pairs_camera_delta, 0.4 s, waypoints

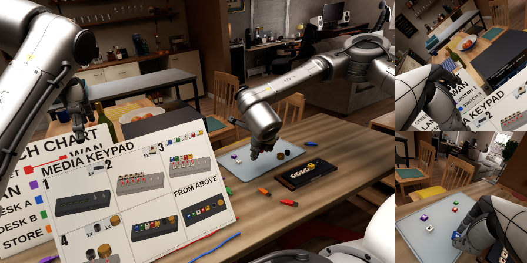R 198 79 791, -10 77 63, 62 -44 65, 3, tips 16 37 134, 17 64 135, 7 48 68, -11 47 61. L -252 -12 522, 13 89 43, 34 37 -86, 104, tips 9 10 133, 25 -112 135, 7 -113 135, -11 -113 131. Base. Camera 516, -13 -89 -43

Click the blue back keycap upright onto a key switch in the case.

R: position x=+38 y=+4 z=-26 rotation rx=-4.4 ry=+34.5 rz=+26.6 grip=-2 thumb thumb_x=+0 thumb_y=+8 thumb_z=-2 index index_x=+1 index_y=-8 index_z=-2 middle middle_x=+0 middle_y=+0 middle_z=+0 ring ring_x=+0 ring_y=+0 ring_z=+0 | L: position x=+1 y=-1 z=+0 rotation rx=+0.1 ry=+0.0 rz=+0.0 | base forward=-1 left=+1 turn_left=+0.0
